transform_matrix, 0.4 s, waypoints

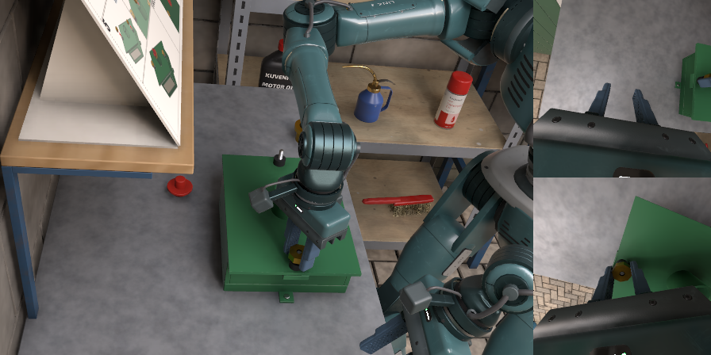R 496 -83 118, 1 0 -100, 5 -100 0, 29. L 540 131 153, 45 -29 -85, -53 -85 0, 40. Base. Camera 974 374 819, -49 -58 -65, -83 55 14
right matrix: 0.999 0.052 0.008 0.496 0.052 -0.999 -0.001 -0.083 0.008 0.002 -1.000 0.118; gripper: 0.029
left matrix: 0.716 -0.534 0.450 0.540 -0.449 -0.846 -0.289 0.131 0.534 0.005 -0.845 0.153; gripper: 0.040
base: 0.000 0.000 0.000

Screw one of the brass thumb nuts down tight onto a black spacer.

right matrix: 0.833 -0.553 0.004 0.496 -0.553 -0.833 0.003 -0.084 0.002 -0.005 -1.000 0.118; gripper: 0.024
